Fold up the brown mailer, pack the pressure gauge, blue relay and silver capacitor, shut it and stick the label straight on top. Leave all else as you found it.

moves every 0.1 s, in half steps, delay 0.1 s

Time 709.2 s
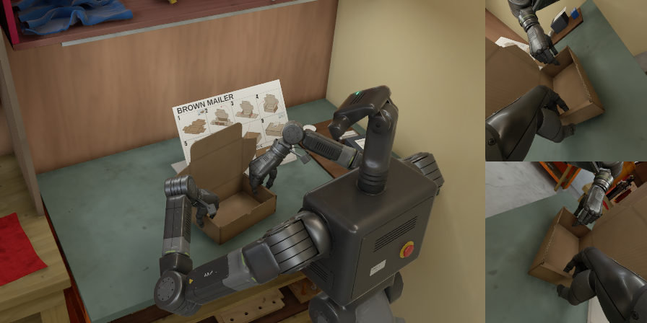C536 R522793617494600506415498447014t515526624i515567625m506543573r490540565l478539559e615766611 L480793579494600507438502421014t515474625i515432625m507456573r490460564l478461559e469769486

R507412505502502501500t500484500i500516500 L501468498t500514500i500486500
R525402520504508501500t501482500i500517500 L503460500t500517500i499483500
R549414539507516500500t501483500i500517500 L501456498503496500500t500515500i500485500
R572436558510522500500i500511500 L501452498511484498500i500491500
R588454573512528501500t500494500 L500452493518470498500
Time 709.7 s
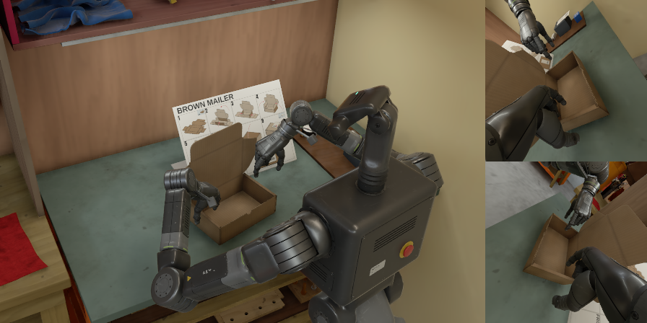C536 R528774623495599510412500453049t515503624i515591625m506544574r490540566l479539559e617759616 L480785579494600508440503420045t515494625i515411625m507456574r490460565l479461559e468767487

R601470583512530501500 L496454488524464497500
R609478586513530499500 L490454483525462496500
R616484589514530500500 L480458476525462496500
R622488590514530500500 L472464471524462497500
R628492592514530500500 L464476465524464497500
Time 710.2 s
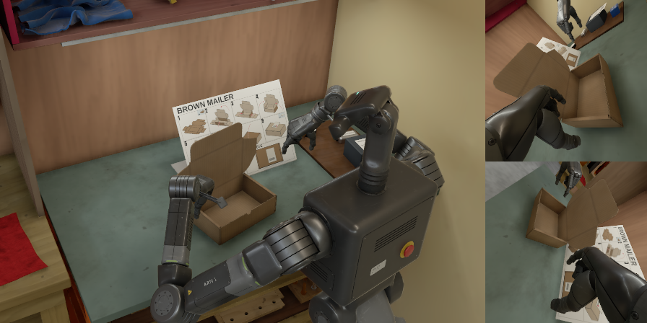C536 R555768644498597522403503477054t515500624i515594625m506544574r490540566l479539559e640753616 L477774576492596526467522408049t515497625i515409625m507456574r490460565l479461559e468769476

R631494596516530499500 L461484461524464497500
R625494600516530499500 L461488461526462498500e536524430
R605494608513528499500 L463490462526462498500e544530440
R567496627513530499500 L464492465525462496500e550534449
R521500641514530500500 L466494469525464496500e555536460
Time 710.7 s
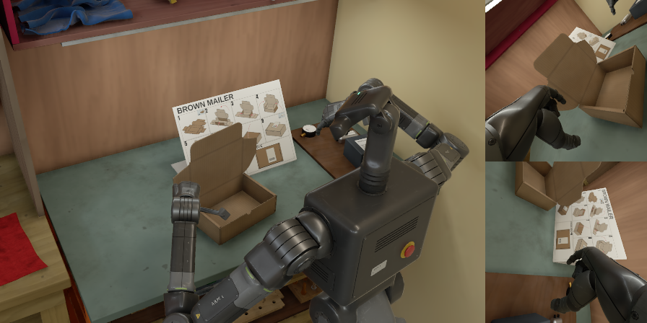C536 R585766669505594533400504503054t515500624i515594625m506544574r490540566l479539559e662745610 L467770567484589542498542409049t515497625i515409625m507456574r490460565l479461559e475774459

R475502641516530499500 L466494472524464497500e563542473
R449502633516530499500 L469494474524464497500
R436502623516530499500 L472494473524462497500
R437506615517530500500 L476496476521466498500
R442520604517530500500 L487496484513478499500
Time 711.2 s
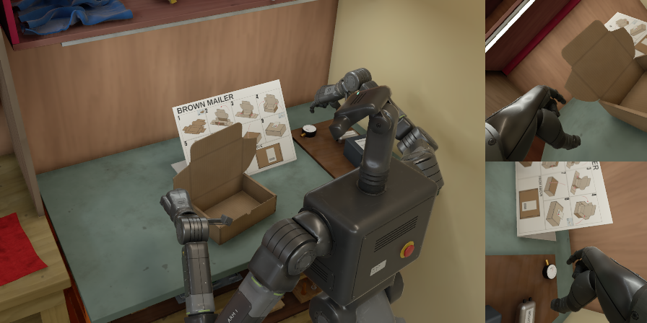C536 R579767703515590540404503529054t515500624i515594625m506544574r490540566l479539559e642746619 L459768561472580553526560424049t515497625i515409625m507456574r490460565l479461559e491784453

R452540583516526499500
R466568552510516500500
R481578523
R492554504
R496520499503500500500 L501498498
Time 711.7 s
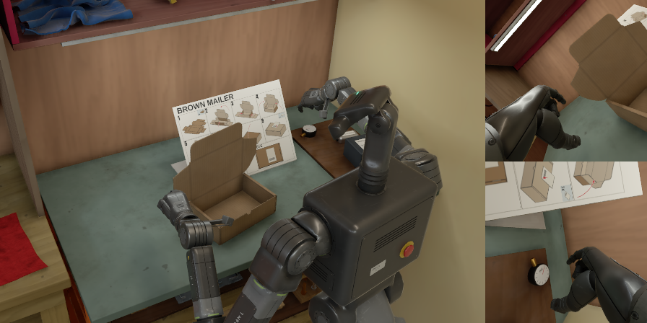C536 R572781719521587544410501543054t515500624i515594625m506544574r490540566l479539559e622745622 L458768560468578554531562428049t515497625i515409625m507456574r490460565l479461559e497788453

hold
hold
hold
hold
R500496497 L500498497
L500498493
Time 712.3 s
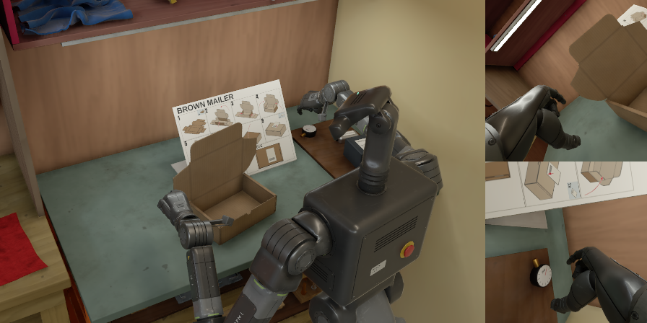C536 R571782719522587545410500543054t515500624i515594625m506544574r490540566l479539559e621747622 L458768560468578554531562428049t515497625i515409625m507456574r490460565l479461559e497788453

hold
hold
R500496497
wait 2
Ri500501500
Rt500497500i502504500m499501511
Rt500493500i505508500m498509532
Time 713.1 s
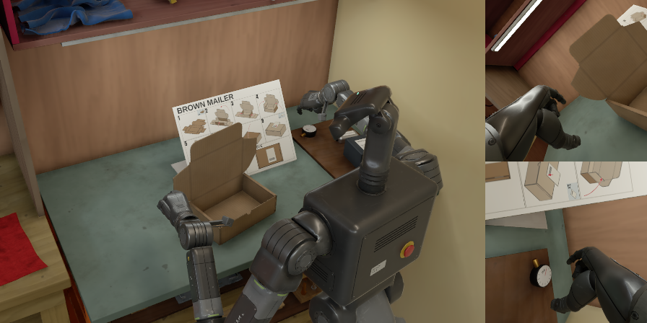C536 R571782719522587545410500543055t515500624i515594625m506544575r490540566l479539559e621747622 L458768559468578554531562428049t515497625i515409625m507456574r490460565l479461559e497788453

Rt500490499i506510499m499537547
Rt500491499i507507499m501559537
Rm502546518
Rm502528502
Rm500511500
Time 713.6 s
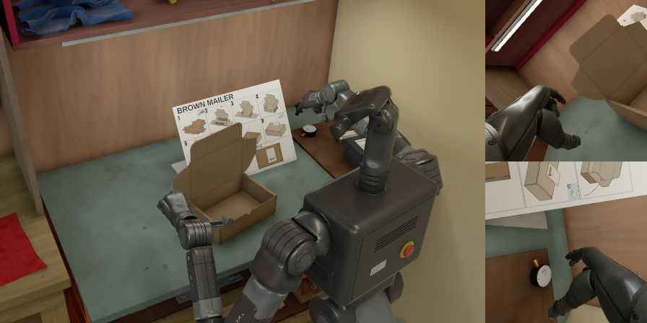C536 R571782719522587545410500543096t515488623i524605624m506598626r490540566l479539559e621747622 L458768559468578554531562428049t515497625i515409625m507456574r490460565l479461559e497788453

Rm500507500
R501502498t500505501i500492501m500495500
R500512497t500511502m500489500
R497524498t500509501i500493501m500489500
R497530498t500506500i500495500m500495500
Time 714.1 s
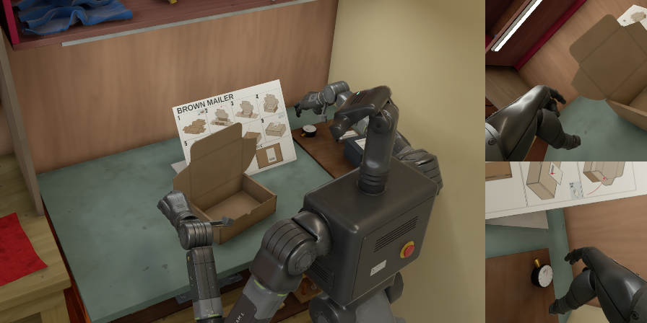C536 R571784718522587545410500543087t515495625i524598625m506597626r490540566l479539559e621747622 L458768559468578554531562428049t515497625i515409625m507456574r490460565l479461559e497788453

R498532499t499500500i500499500m500500499
R498534499t500506501i500496500m500497500r500500499
R498536499t500502500i500499500m500499500r500500501
R500536497t500507500i500497500m500497500r500500499
R500532497t500514501i499494501m500494500r500500497l500500498
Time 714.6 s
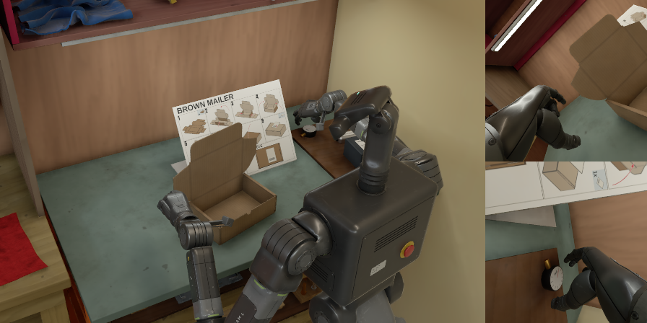C536 R571793719522587545410500543077t515501625i524593626m506593625r490540566l479539559e619750621 L458768559468578554531562428049t515497625i515409625m507456574r490460565l479461559e497788453

R501526498t500498500i500501500m500501500r499500500l500500501
R501518498r500500501
R501508498r500500502
Rt500496499
hold
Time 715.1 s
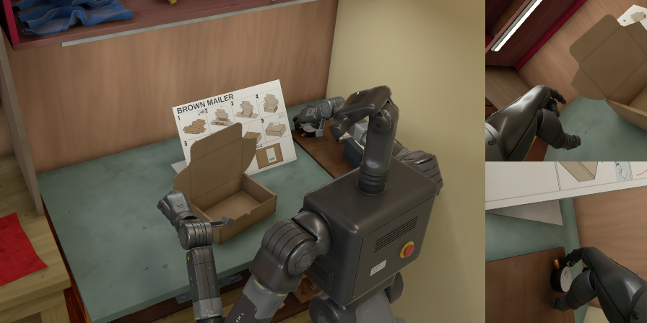C536 R571798719522587545410500543078t515500625i524594626m506594625r490540566l478539560e618751620 L458768559468578554531562428049t515497625i515409625m507456574r490460565l479461559e497788453

Rt500503500i500496500m500495500
Rt500505500
Ri500496500m500495500
Rt500504500i500496500m500495500
Rt500504500i500496500m500495500
Rt500504500i500496500m500495500
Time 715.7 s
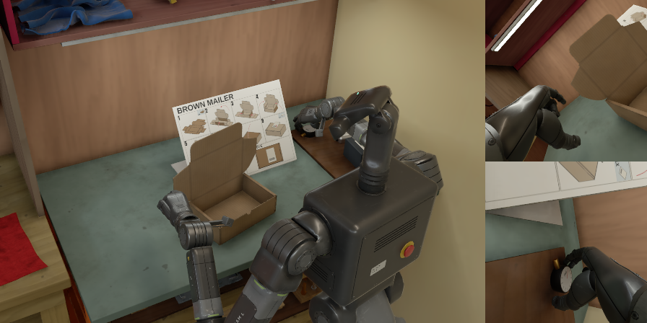C536 R571798718522587545410500543067t515505625i524588626m506587625r490540566l478539560e618751620 L458768559468578554531562428049t515497625i515409625m507456574r490460565l479461559e497788453

Rt500504500i500496500m500495500
Rt500504500i500496500m500495500
Rt500504500i500496500m500495500
Rt500504500i500495500m500495500
Rt500504500i500495500m500495500
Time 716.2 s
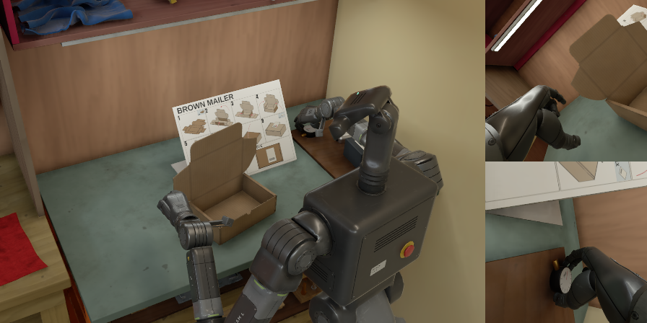C536 R571798719522587545410500543055t515511625i524582626m506579625r490540566l478539560e618751620 L458768559468578554531562428049t515497625i515409625m507456574r490460565l479461559e497788453

Rt500499500i500495500m500500499
Ri500495500m500501500
Rt500505500i500498500m500497500l501500499
Rt501515499i499496499m500493499r500500498l501500498
Rt501524496i499492498m500489497r500500497l501500497
Rt501523496i499490498m500489497
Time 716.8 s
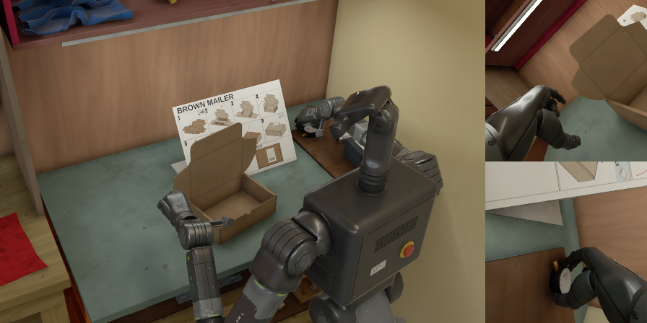C536 R571798719522587545410500543051t515511625i524578626m506577626r490540565l479539559e618751620 L458768559468578554531562428049t515497625i515409625m507456574r490460565l479461559e497788453

Rt501523496i499488498m500487497r500500497l500500497
Rr500500497
Rl500500498
Rr500500497l501501498
hold
R500486497r500501497l500501498
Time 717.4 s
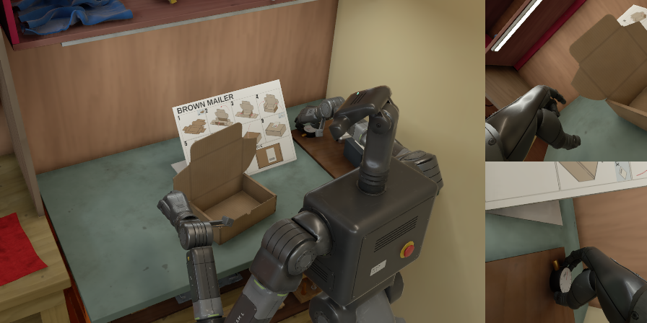C536 R571798719522587545410500543049t515513624i524577625m506577625r490540560l479540554e618751620 L458768559468578554531562428049t515497625i515409625m507456574r490460565l479461559e497788453

R500470497
R500440500l500500498
R501414498
R502398497r499501499l500501499
R505398486
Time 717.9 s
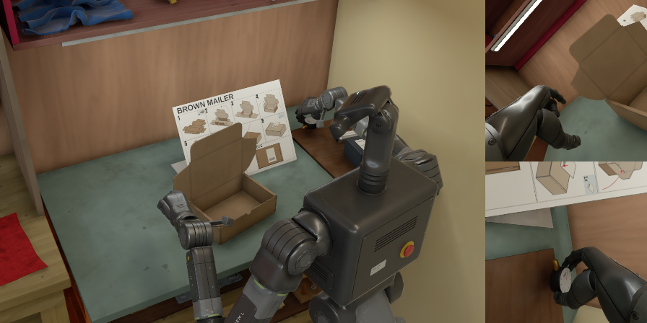C536 R571786719522587545410500543049t515513624i524577625m506577626r490541557l479541552e620749621 L458768560468578554531562428049t515497625i515409625m507456574r490460565l479461559e497788453

R517408465500494500500
R527426441500488500500r500501499e578500493
R541456417500480500500e606512481
R548480400500474500500e619514469
R553496389498470499500
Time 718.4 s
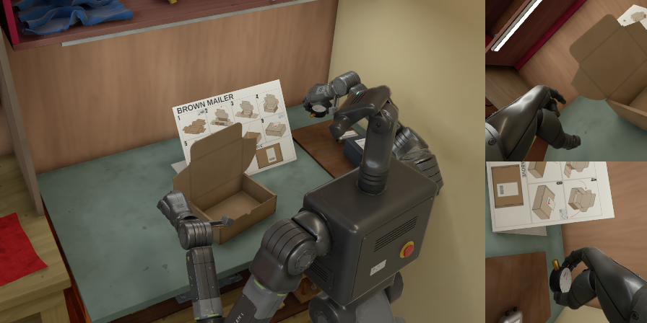C536 R576769706517586548406500534049t515513624i524577625m506577626r490542556l478542551e635747620 L458768560469578554531562428049t515497625i515409625m507456574r490460565l479461559e497788453

R555496382497468500500
R554500377497468500500
R545500373499468502500
R510500370498468499500
R465500376498468499500
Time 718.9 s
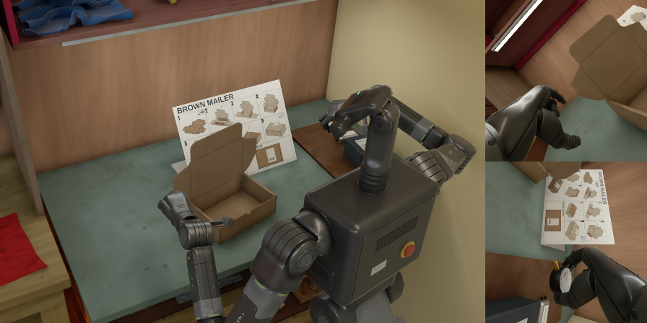C536 R588769677504586551400500508049t515513624i524577625m506577626r490542556l478542551e666744607 L458768559468578554531562428049t515497625i515409625m507456574r490460565l479461559e497788453

R421502389497468500500
R395504402497468500500
R380504409497468500500
R378502412500470500500
R379500411500468500500
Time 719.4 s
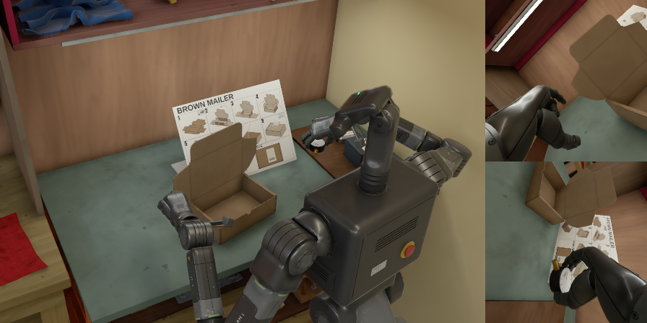C536 R566770651491587549402500481049t515513624i524577625m506577626r490542556l478542551e664747607 L458768559468578554531562428049t515497625i515409625m507456574r490460565l479461559e497788453

R384500411500468500500
R387502411499468502500
R388502412499470502500
R393502413500470500500
R396500415500468500500
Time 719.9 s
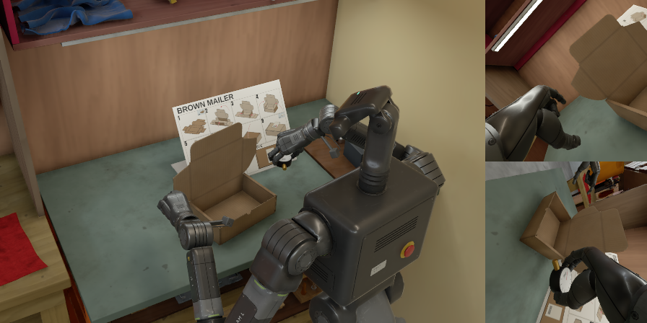C536 R537770629478587545410500456049t515513624i524577625m506577626r490542556l478542551e640758613 L458768559468578554531562428049t515497625i515409625m507456574r490460565l479461559e497788453

R402500417500468500500
R404500421499470502500
R409500424499474502500
R414502428499480502500
R417514434500488500500
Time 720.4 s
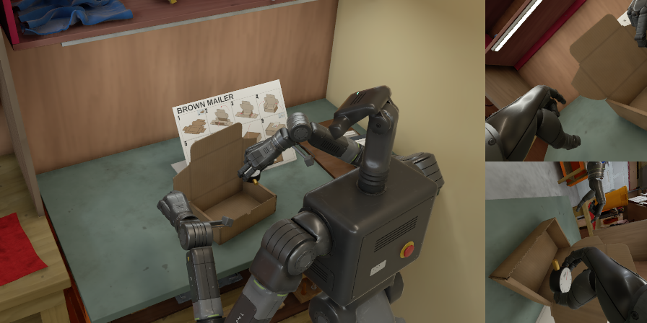C536 R512771610468587538424500435049t515513624i524577625m506577626r490542556l478542551e615762614 L458768559468578554531562428049t515497625i515409625m507456574r490460565l479461559e497788453

R422530448
R436556470
R454574492
R472588512
R481586521
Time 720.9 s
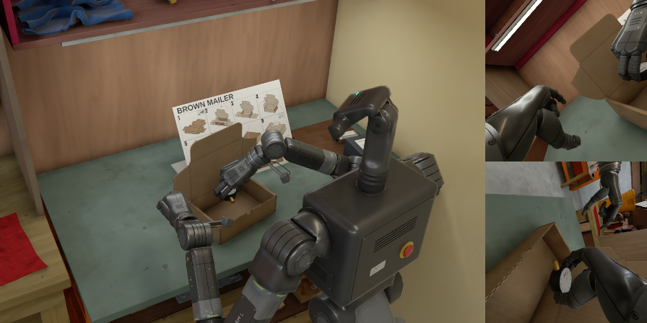C536 R495784601467587537426501433049t515513624i524577625m506577626r490542556l478542551e599765608 L457768559469578554531562428049t515497625i515409625m507456574r490460565l479461559e497788453

R491578516
R498560506
R502542501
R503524500
R503510500
